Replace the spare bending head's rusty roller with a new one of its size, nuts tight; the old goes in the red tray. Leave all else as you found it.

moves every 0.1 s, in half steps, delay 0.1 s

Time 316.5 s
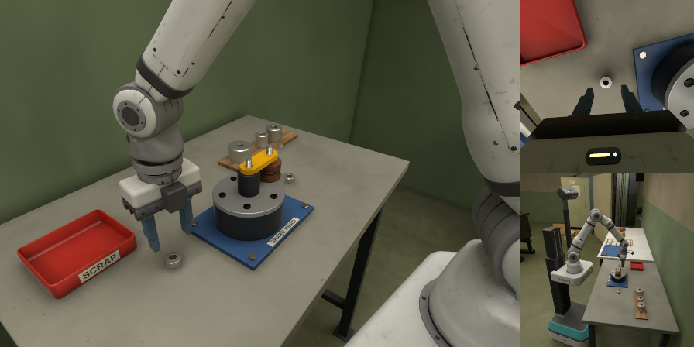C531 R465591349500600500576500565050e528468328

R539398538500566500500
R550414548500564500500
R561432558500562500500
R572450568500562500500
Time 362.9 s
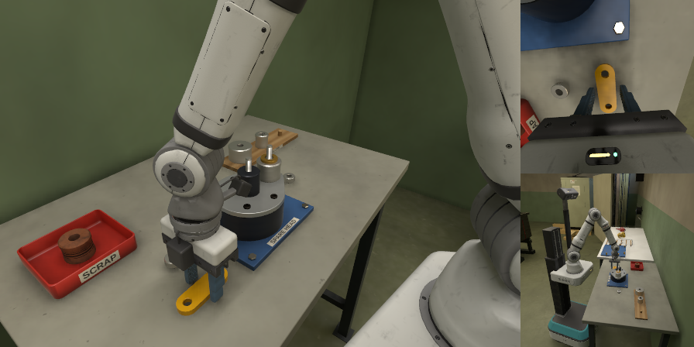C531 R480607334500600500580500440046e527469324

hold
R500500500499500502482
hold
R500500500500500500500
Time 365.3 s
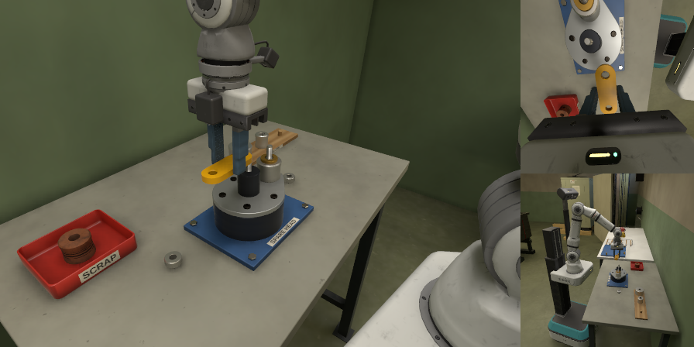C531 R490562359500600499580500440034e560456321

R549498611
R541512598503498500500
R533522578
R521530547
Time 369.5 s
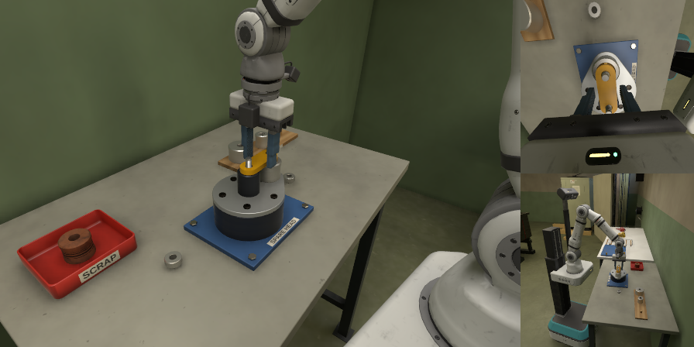C531 R501575385500600500581500441046e554460334

R495448494498490499500
R484452484498478499500
R464462464500462500500
R442474444500446500500
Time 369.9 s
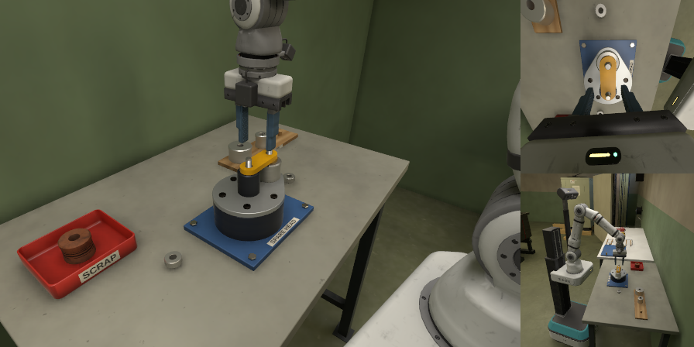C531 R499564382500600500587500450050e558458330

R422490427500434500500
R412504417500426500500
R411518415500424500500
R416532418500424500500
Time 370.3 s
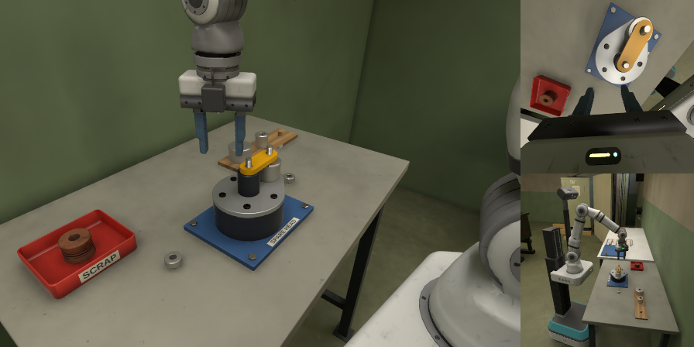C531 R483563367500600501600500497050e554458327

R425550427498426499500
R435568436498428499500
R449586451499430502500
R463596466499432502500
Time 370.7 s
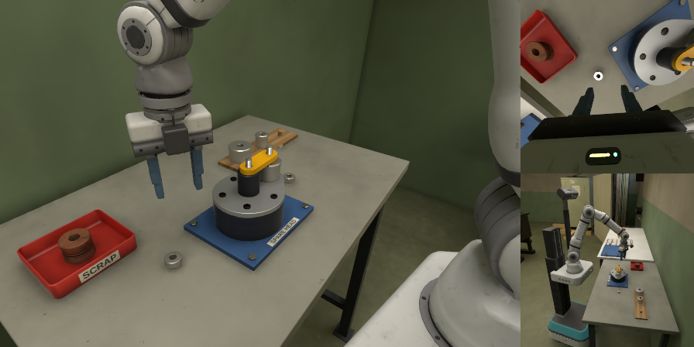C531 R468574352501600500588499548050e541462326

R478598479499436502500
R490588490500448500500
R498566496500470500500
R501542498
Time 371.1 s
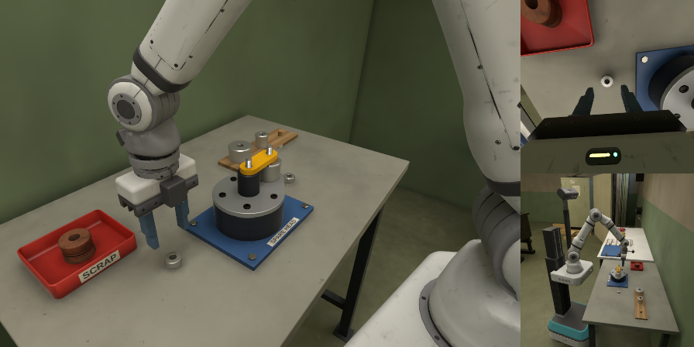C531 R464593349501600500561499579050e527469328

R501520498499498502500
hold
hold
hold
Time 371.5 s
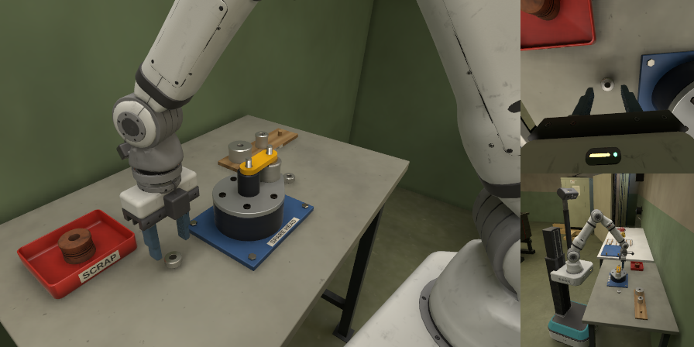C531 R464597348500600500559500581050e524471329

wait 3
R499508502
R500518503
R500528503
R502530501500500500492
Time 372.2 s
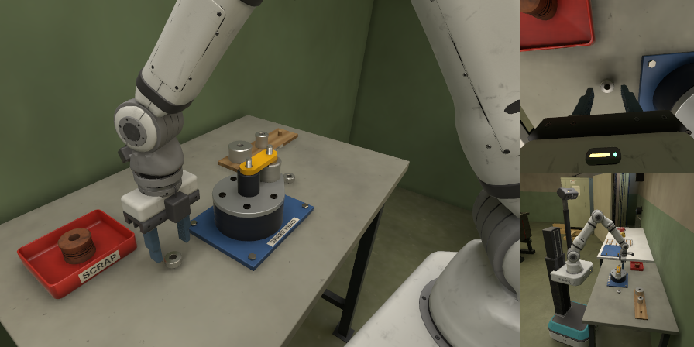C531 R464600349500600500559500581050e523472330

R500530500
R500526500
R501520498
R501512498
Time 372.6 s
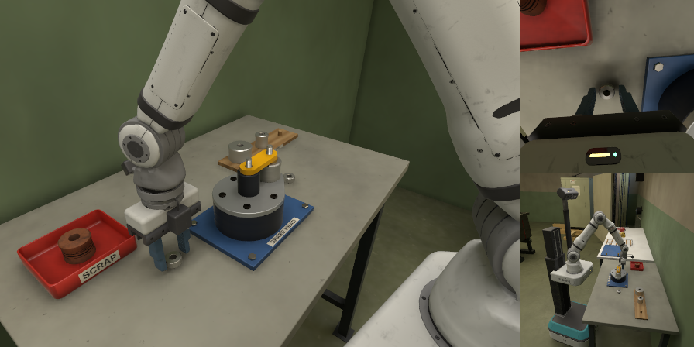C531 R464606349500600500559500581042e519475331

R500506500
hold
hold
R500500500500500500483
hold
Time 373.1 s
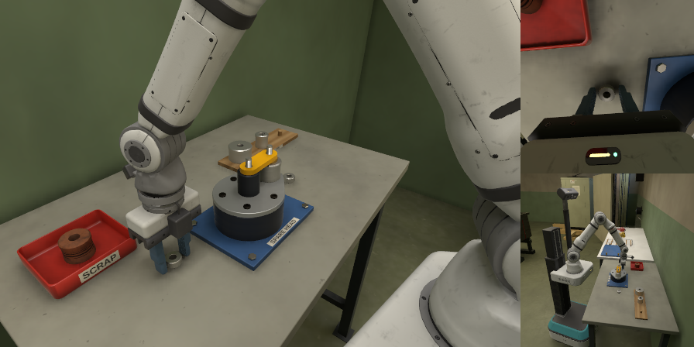C531 R464607349500600500559500581042e518476332

hold
hold
hold
hold
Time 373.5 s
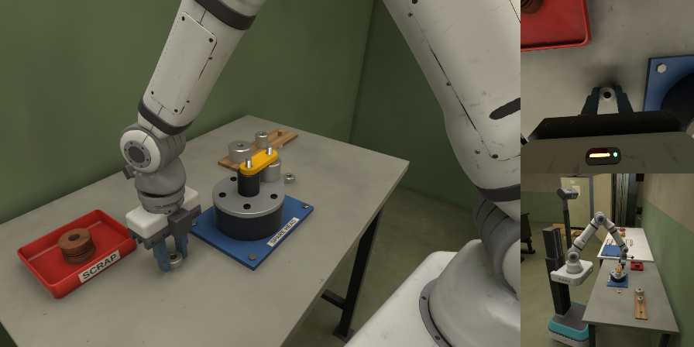C531 R464607349500600500559500581029e518476332

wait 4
R501480498502490501500
R501458498502476501500
R503432502501448498500
R504414505501422498500
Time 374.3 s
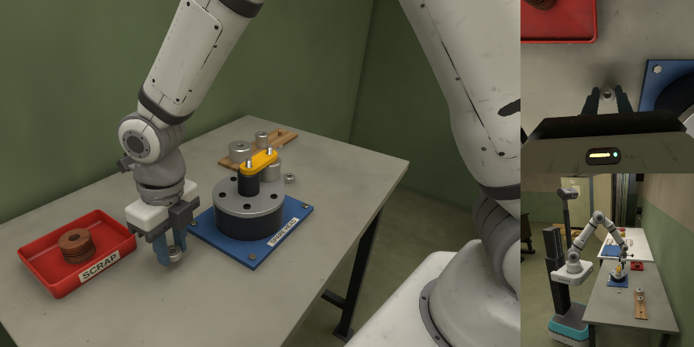C531 R464601349499600500549500587029e521473330

R509404509501406498500
R514400512501398498500
R520400519501396498500
R529404528501396498500
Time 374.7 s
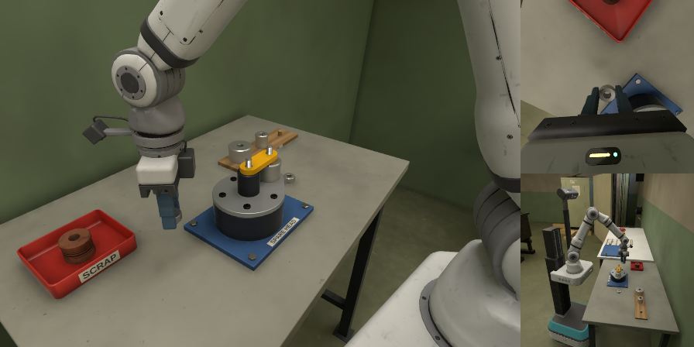C531 R466581351500600500482500598029e533466327

R542414537501394498500
R551424546501394498500
R559442555500394497500
R569458561501394498500
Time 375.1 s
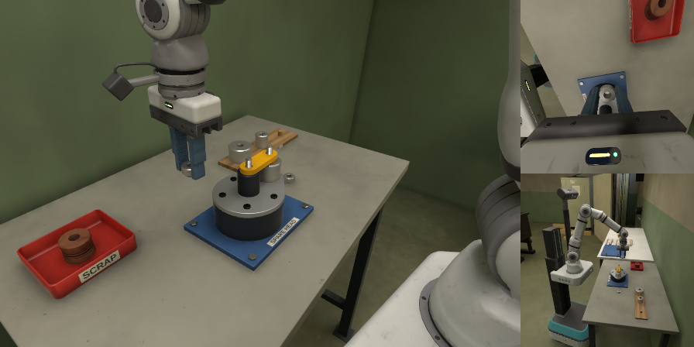C531 R475564359499600500419499559029e547460326

R576478566501396498500
R576494566501398498500
R566512559501408498500
R551524546501422498500
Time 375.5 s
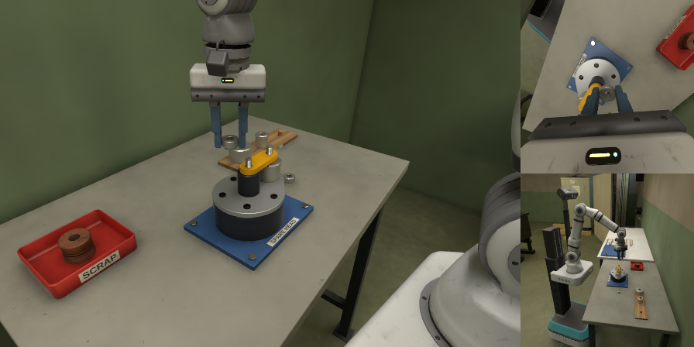C531 R490560373499600499401499489029e556458326

R530530526501446498500
R515530510501466498500
R505520503
hold
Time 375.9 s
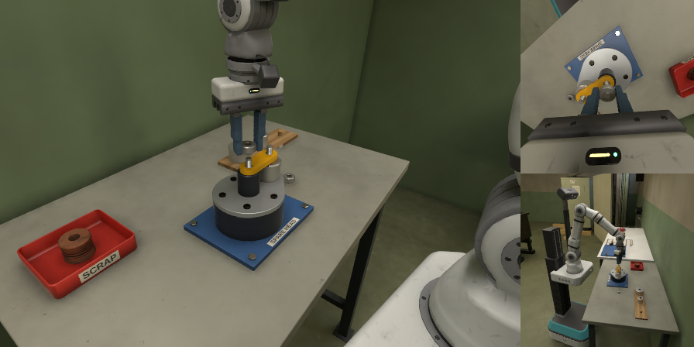C531 R496566377500600500411500455029e557458328

R500500500502500501500
hold
hold
hold
R500504500
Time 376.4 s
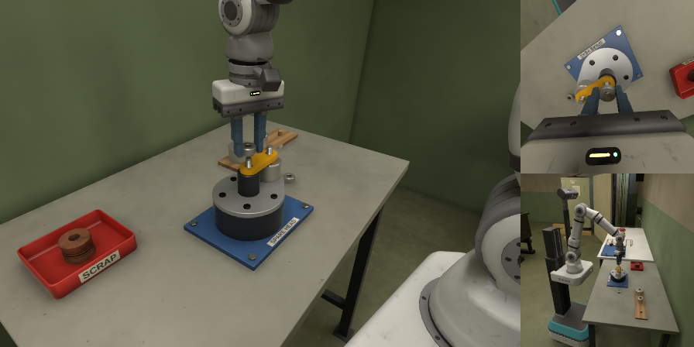C531 R496567378500600500411500455029e557458328

R500508500
R500510500
R500510500
R501512498
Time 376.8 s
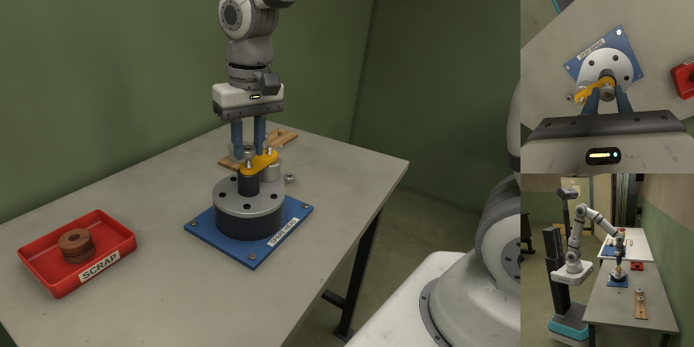C531 R496568378500600500411500455029e556458329

R500512500
R500512500
R500510500
R500508500
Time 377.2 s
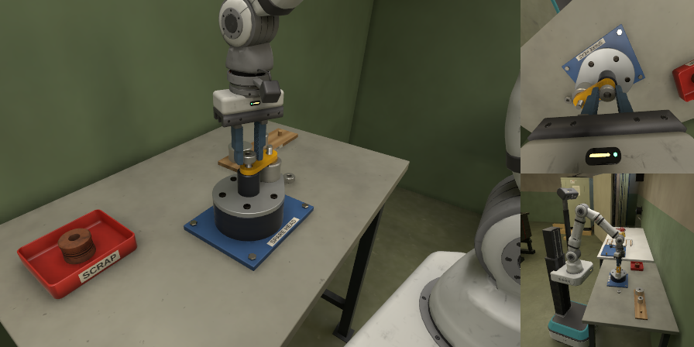C531 R496571377500600500411500455029e555459330

R497506500
R500500500
hold
hold
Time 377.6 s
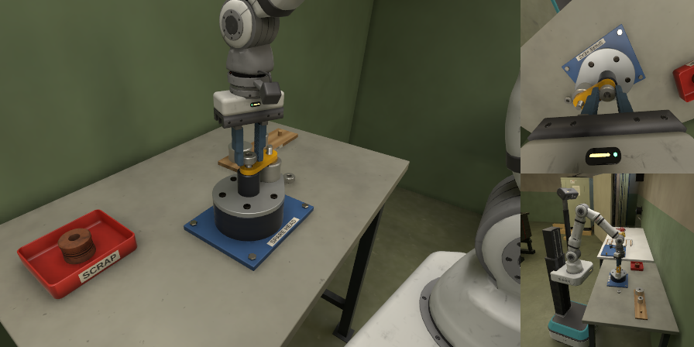C531 R496571377500600500411500455029e555459330

hold
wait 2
R499500502500548500500
R499500502499598502500
R499500502499620502500
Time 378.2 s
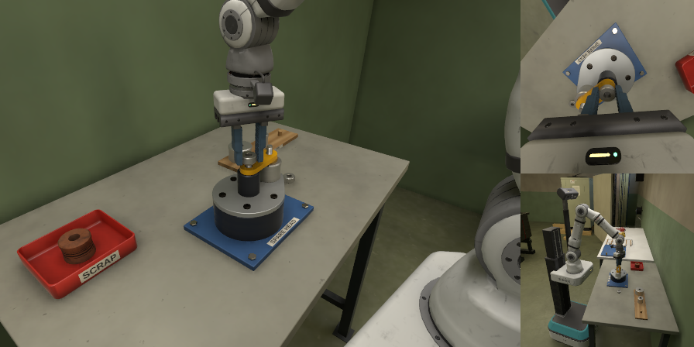C531 R496571377500600500403500476029e555459330

R499500502499622502500
R499500502499622502500
R502500501499622502500
R502500501502622501500
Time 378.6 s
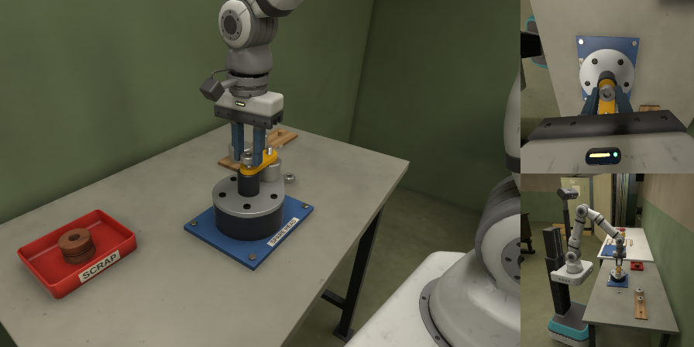C531 R496571377500600500419500559029e554459330

R502500501502622501500
R502500501500622500500
R503500500499622502500
R503500500499622502500
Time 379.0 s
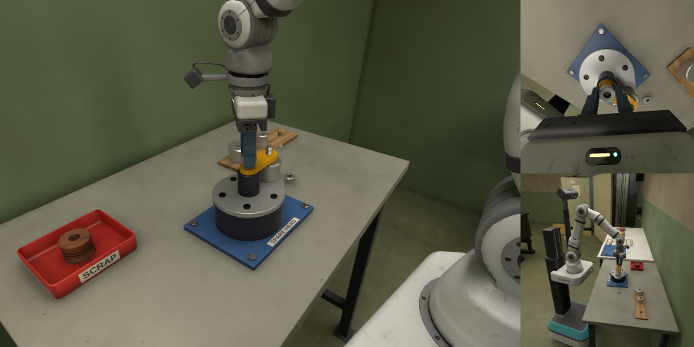C531 R496571378500600500495500600029e554459330

R503500500499622502500
R501500498500622500500
R502500497499622502500
R502500497499622502500
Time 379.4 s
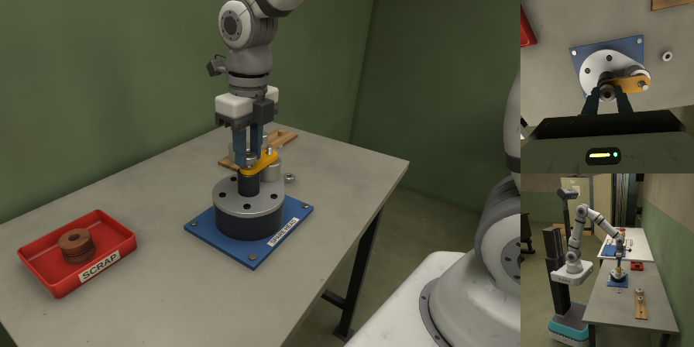C531 R496571378500600501574499568029e554459330

R502500497499622502500
R501500496499622502500
R501500496499622502500
R500500497498622503500
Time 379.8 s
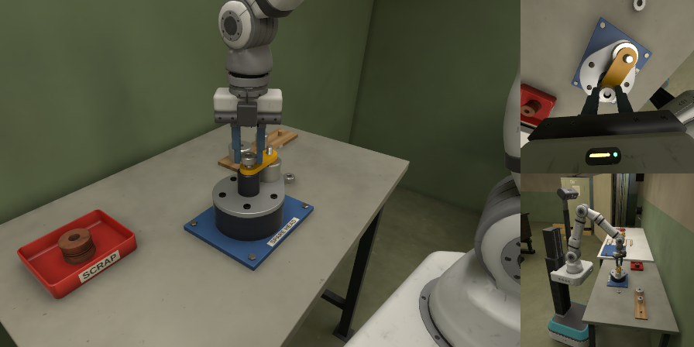C531 R496571378501600501599499486029e554459330

R500500497498616503500
R500500497499590502500
R500500497500560503500
R498500496500544503500
